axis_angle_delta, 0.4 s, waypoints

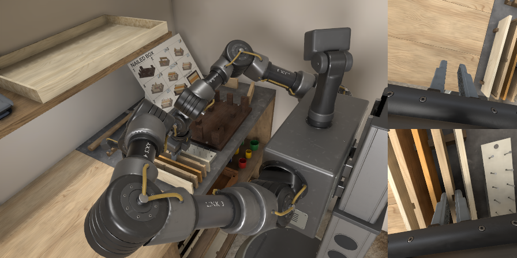R 497 136 855, 26 2 -96, 9 -100 0, 12. L 437 377 983, 34 3 -94, 8 -100 0, 21. Base. Camera -72 669 1589, 51 -59 -62, -80 -60 -9

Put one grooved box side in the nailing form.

right position: 0.0 0.0 1.5; gripper: 0.0
